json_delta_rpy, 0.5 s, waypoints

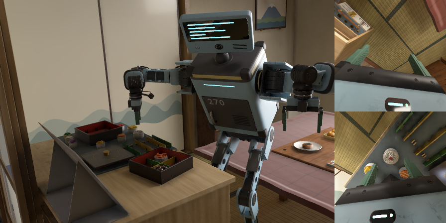R 349 -399 110, -1 0 -100, 80 60 -1, 73. L 355 446 188, 0 0 -100, -25 97 0, 110. Base. Camera 1615 773 613, -77 -59 -26, -59 80 -6

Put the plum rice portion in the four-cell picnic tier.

{"right": {"position": {"x": 3.8, "y": -1.9, "z": -69.9}, "rotation": {"roll": -0.1, "pitch": 0.1, "yaw": 0.0}}, "left": {"position": {"x": 0.2, "y": 0.1, "z": 0.0}}, "base": {"forward": 0.1, "left": -0.1, "turn_left": 0.0}}
